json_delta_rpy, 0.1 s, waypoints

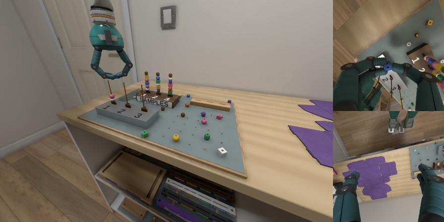R 370 -172 388, 0 0 -100, 0 100 0, 126, tips 0 -75 146, 12 74 147, -12 74 147. L 400 415 105, -3 2 -100, 89 -46 -4, 7, tips 0 14 129, 12 -11 130, -12 -9 131. Base. Head 34 29. Camera 178 51 192, 73 49 -48, 56 -83 0

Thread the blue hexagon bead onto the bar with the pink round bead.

{"right": {"position": {"x": 0.2, "y": 0.3, "z": 0.0}, "rotation": {"roll": 0.0, "pitch": -0.2, "yaw": 0.0}, "index": {"index_x": 0.0, "index_y": -0.1, "index_z": 0.0}, "middle": {"middle_x": 0.0, "middle_y": -0.1, "middle_z": 0.0}}, "left": {"position": {"x": -40.6, "y": -29.0, "z": 29.5}, "rotation": {"roll": -0.5, "pitch": 0.7, "yaw": -0.4}, "grip": 0.03, "thumb": {"thumb_x": 0.0, "thumb_y": -1.5, "thumb_z": -0.5}, "index": {"index_x": 0.0, "index_y": 0.9, "index_z": -0.5}, "middle": {"middle_x": 0.0, "middle_y": 1.6, "middle_z": -0.5}}, "base": {"forward": -0.8, "left": -0.2, "turn_left": 0.0}, "head": {"pan": -0.1, "tilt": -0.7}}
